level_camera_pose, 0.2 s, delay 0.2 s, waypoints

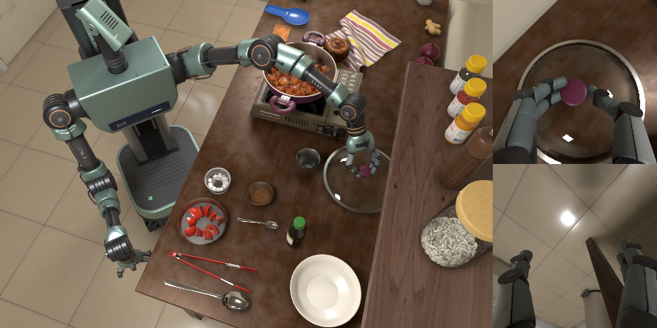R -457 1455 375, 0 100 0, 90 0 44, 126, tips 0 -75 146, 12 74 147, -12 74 147. L 362 1113 597, 29 82 -49, -93 12 -35, 29, tips 0 25 144, 12 -20 146, -12 -24 145. Camera 1938, -2 87 49, 100 3 0
R386864344500600500590500544126t500500500i500500500m500500500 L590778399529582451407512465029t500500500i500500500m500500500

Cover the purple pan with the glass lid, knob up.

L590776400530582451407513464014t500468485i500527488m500524491
